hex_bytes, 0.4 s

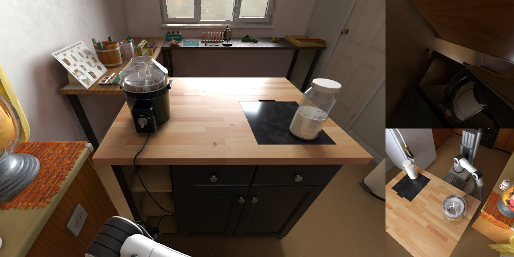R -214 1031 397, 78 44 44, -62 42 66, 22, tips 21 43 176, 34 87 178, 10 86 178, -14 60 79, -31 59 72. Base. Head 0 38. Camera 1398, 0 61 79, 100 0 0

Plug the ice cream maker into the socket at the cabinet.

7F67ED7FF81382A81FF24800800800800800800800800800800800800800800800800800800800800
